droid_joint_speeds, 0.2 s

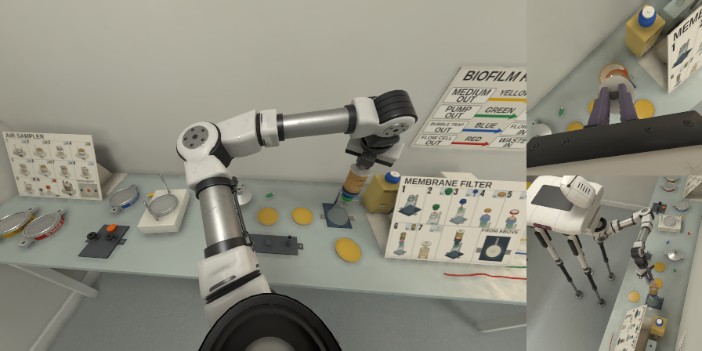R joints -32 106 71 116 94 83 -59, 688 -257 321, 45 -25 -86, -50 -87 0, 15. Torso joints 630. Base. Camera 253 7 648, 74 6 -67, 8 -100 0

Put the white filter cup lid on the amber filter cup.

[0.18, -0.03, 0.17, -0.31, 0.10, -0.09, 0.15, 0.92, 0.000, 0.000, 0.000, 0.00]
